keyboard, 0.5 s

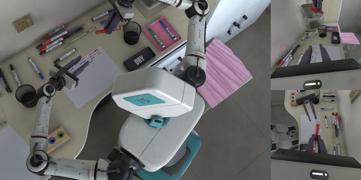R -31 1318 742, -39 87 -29, -44 9 89, 14. L -149 1434 631, 52 42 75, 82 0 -57, 34. Base. Camera 2335, 7 94 32, 100 -7 0

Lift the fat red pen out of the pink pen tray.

R> a60 f108 s34 q24 j7 x14
